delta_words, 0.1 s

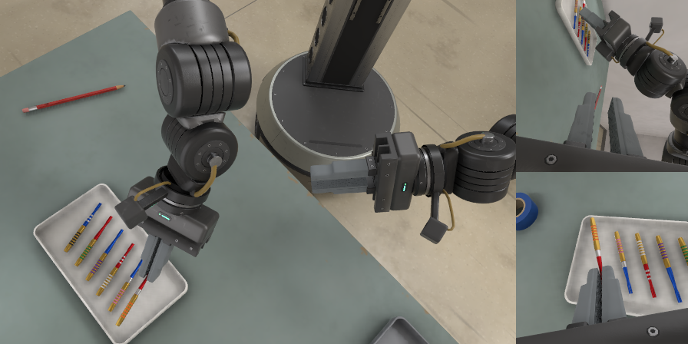R -82 584 114, -30 76 -58, -89 0 46, 3. L 142 496 223, -97 25 -2, -25 -93 28, 16. Camera 636, 10 90 42, 99 -11 0

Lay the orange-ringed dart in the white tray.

R right 1 down 4 tipaway 0 close 3 L left 1 away 1 tipaway 0
